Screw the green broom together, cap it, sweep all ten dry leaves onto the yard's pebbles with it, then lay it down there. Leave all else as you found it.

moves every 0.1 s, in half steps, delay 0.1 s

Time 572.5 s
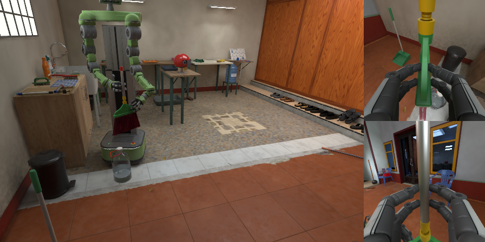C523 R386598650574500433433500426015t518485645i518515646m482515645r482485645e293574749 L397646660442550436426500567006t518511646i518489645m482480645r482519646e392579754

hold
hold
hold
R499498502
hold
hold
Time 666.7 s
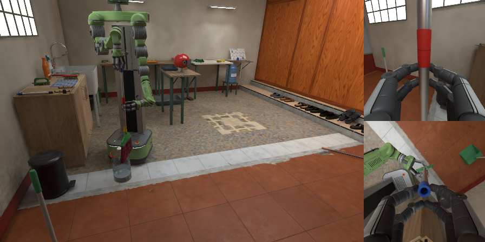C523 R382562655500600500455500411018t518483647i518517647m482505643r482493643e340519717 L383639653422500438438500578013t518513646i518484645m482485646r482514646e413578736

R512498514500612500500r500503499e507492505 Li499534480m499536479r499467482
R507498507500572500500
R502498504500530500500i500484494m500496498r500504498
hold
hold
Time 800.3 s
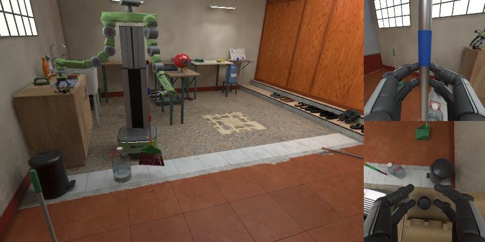C523 R235620706519588457408500461040t519472647i518528647m482528647r482472647e293563767 L431628693423500437437500577015t518515646i518484646m482485646r482516646e443575776

hold
Rt500506500i500495500m500495500r500506500
hold
Rt500506500i500494500m500495500r500506500
Rt500506500i500494500m500495500r500506500
Rt500506500i500494500m500495500r500506500
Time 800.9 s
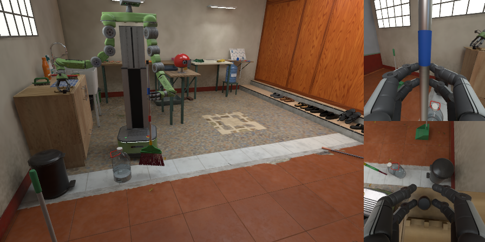C523 R235620706519588457408500461029t519478647i518523647m482523647r482477647e293563767 L431628693423500437437500577015t518515646i518484646m482485646r482516646e443575776

Rt500506500i500494500m500494500r500506500
Rt500506500i500494500m500500499r500501500
Rt500506500i500494500m500500499r500500499
Rt500506500i500494500
Rt500506500i500494500
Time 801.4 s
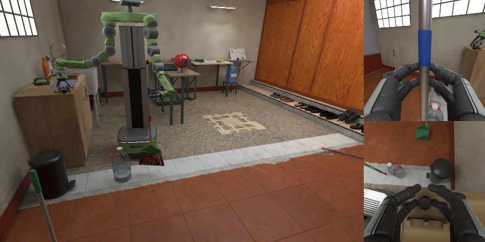C523 R235620706519588457408500461011t519487647i518514647m482523647r482479648e293563767 L431628693423500437437500577015t518515646i518484646m482485646r482516646e443575776

Rt500506500i500494500
Rt500505500i500494500
Rt500503499i500496498m500496499r500505499
Rt500510494i500485492m500484494r500517494
Rt500512493i500482490m500480493r500520492
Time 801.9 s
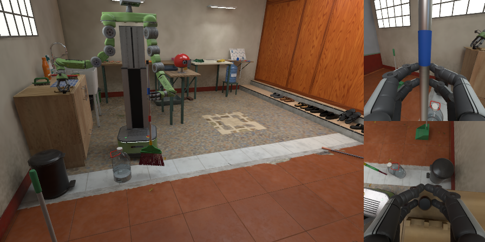C523 R235620706519588457408500461000t519494647i518508647m482522647r482479647e293563767 L431628693423500437437500577015t518515646i518484646m482485646r482516646e443575776

Rt500504497i500493496m500491497r500509497
Rt500500499i500498499m500496499r500504499
hold
Rm500495499
hold
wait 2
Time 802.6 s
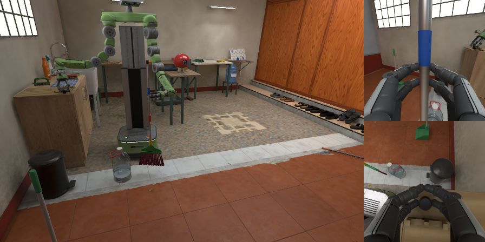C523 R235620706519588457408500461000t519494646i518507646m482522646r482481646e293563767 L431628693423500437437500577015t518515646i518484646m482485646r482516646e443575776

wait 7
Lt500475488r500465478
hold
hold
Ri500497499
hold
Rt500503500
hold
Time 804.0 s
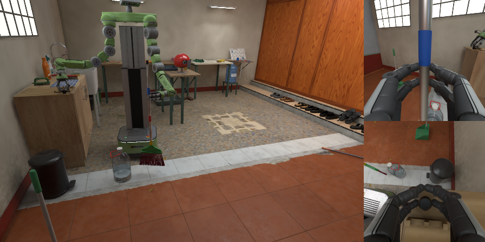C523 R235620706519588457408500461000t519494646i518507646m482522646r482481646e293563767 L431628693423500437437500577015t518515646i518484646m482485646r482515646e443575776

Rt500503499
hold
hold
hold
hold
hold
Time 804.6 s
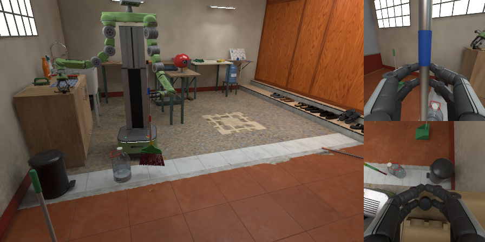C523 R235620706519588457408500461000t519495646i518507646m482522646r482481646e293563767 L431628693423500437437500577015t518515646i518484646m482485646r482515646e443575776

hold
hold
hold
Rt500502499
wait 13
R502490501
R502480501
R502464501
R506452499
R518438486500498500500
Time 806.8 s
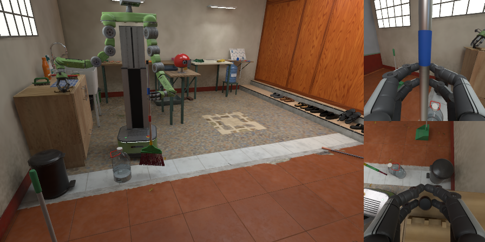C523 R235616706519588457408500461000t519494646i518507646m482522646r482481646e293563767 L431628693423500437437500577015t518515646i518484646m482485646r482515646e443575776

R532432469500496500500
R552428448500494500500
R571430432500492500500e519486474
R583430419500490500500e521486468
R588432415500490500500e518482464
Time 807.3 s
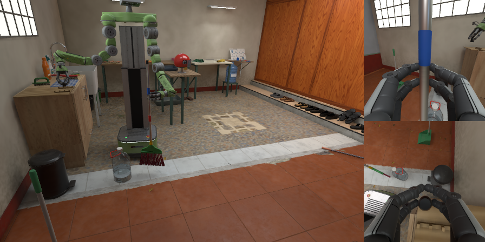C523 R245600696519588458410500457000t519494646i518507646m482522646r482481646e297559764 L431628693423500437437500577015t518515646i518484646m482485646r482515646e443575776

R594432420500490497500e520482465
R600434426500488497500e523480467
R605434433498488499500 Le500502500
R610436439498490499500
R614438444498490499500
